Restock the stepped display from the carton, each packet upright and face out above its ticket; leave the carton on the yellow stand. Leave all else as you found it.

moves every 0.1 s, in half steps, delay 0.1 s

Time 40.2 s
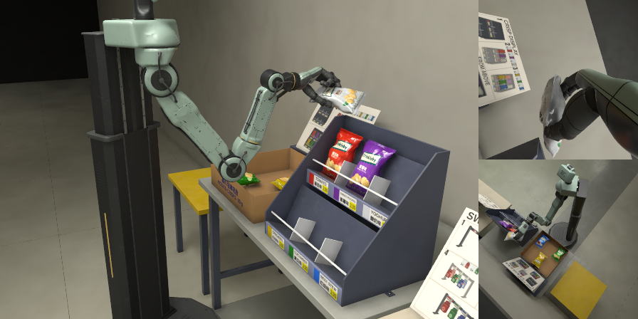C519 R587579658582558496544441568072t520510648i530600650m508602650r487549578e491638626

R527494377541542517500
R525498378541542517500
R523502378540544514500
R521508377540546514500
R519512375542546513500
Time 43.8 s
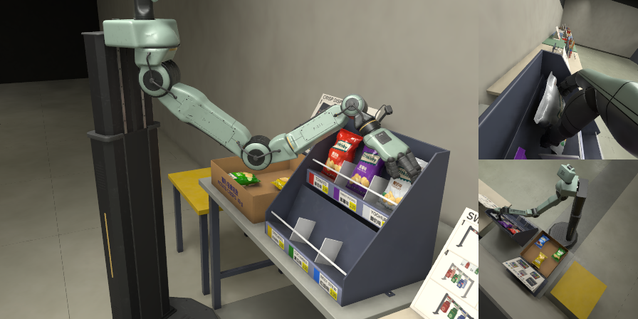C519 R622621554540592501524490403108t519492649i530620650m508619650r487548579e515615596

R492488498t500501500m500502499
R486478497
R474456498
R462430503500494500500
R464414528497482495500
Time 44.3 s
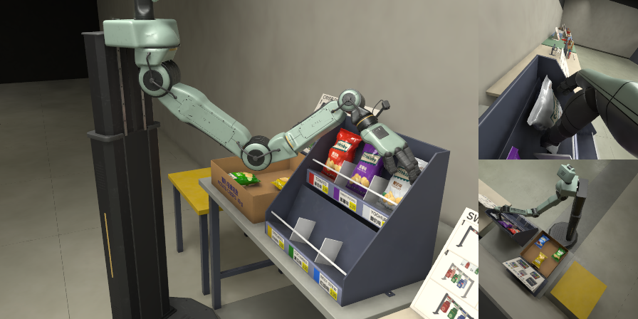C519 R618613554540592501525490404109t519492649i530620650m508621649r487549579e514615595

R473410557492470490500
R488420581489462487500m500499500
R501430595487458484500
R509440601485458484500
R512448606485458484500
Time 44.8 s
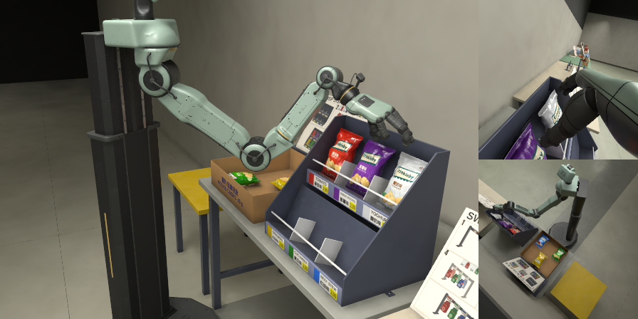C519 R614593570548587506548479415109t519492649i530620650m508620649r487549579e513617599

R514454609485458484500
R515458613484458482500
R514466615484458482500
R514472615484458483500
R512478616482458483500
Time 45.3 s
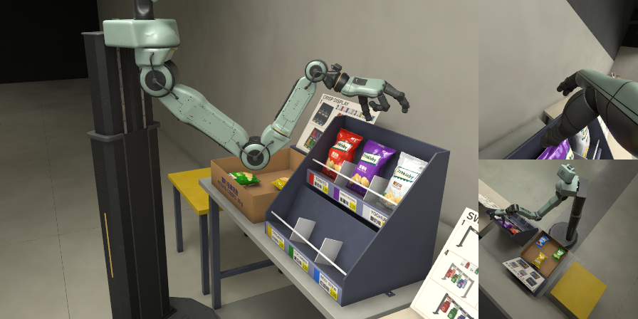C519 R618580601558580513571458444109t519492649i530620650m508620649r487549579e512620608

R509484618480458482500
R507492619480460482500
R507500619477460484500
R503512618475458485500
R497520619475458485500
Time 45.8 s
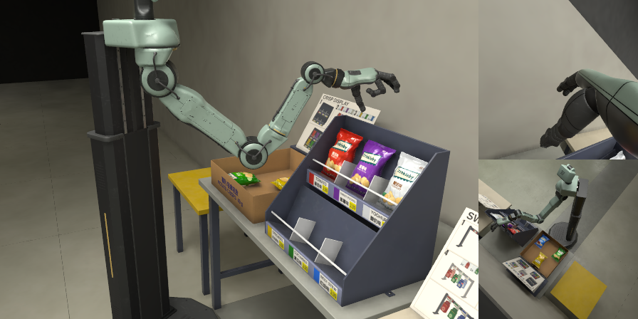C519 R621576634563575520578439485109t519492649i530620650m508620649r487549579e510622618

R489530617473458485500
R484540613472458487500
R475552605469458490500
R467562597469460492500
R459568591469460492500
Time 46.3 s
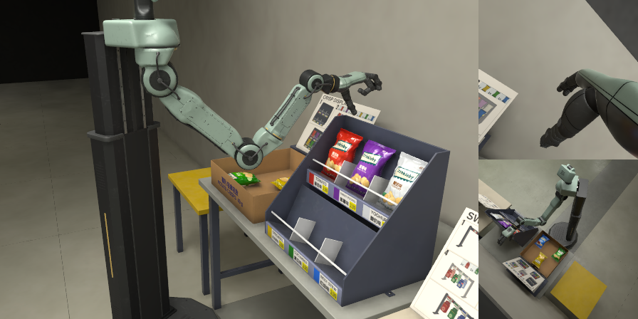C519 R617585665563574524567433532109t519492649i530620650m508620649r487549579e505626626

R452576583468458494500
R448580574468460494500
R446584567470460497500
R443588562471460499500
R442590560471460499500
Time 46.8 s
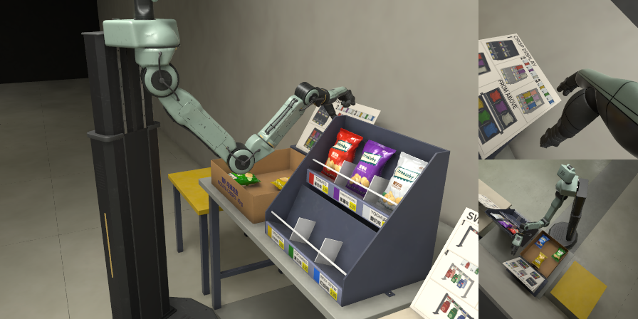C519 R604606687559577524542445572109t519492649i530620650m508620649r487549579e497632630

R443590556471460499500
R441590553473460499500
R440592549475460502500
R444588544479462503500
R467552525487476503500
